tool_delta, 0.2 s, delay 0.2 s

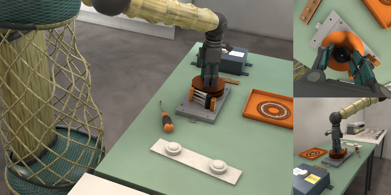R 266 789 1368, 0 100 0, 4 0 -100, 56. Camera 1701, 2 54 84, 100 -3 0

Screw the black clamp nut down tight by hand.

R500500500500500500480
